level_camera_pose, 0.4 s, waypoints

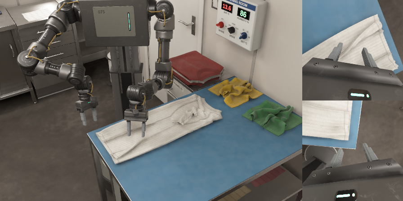R -367 1059 1326, 8 95 -31, -63 -20 -75, 60. L -119 1058 1210, -5 93 -38, -98 2 19, 60. Base. Camera 1959, -2 58 82, 100 4 0
R408765582508595469437480425060 L470765552495593462402502519060 B500500500

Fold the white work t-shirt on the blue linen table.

R422771579505599485422495438060 L459770537497598480402493480060
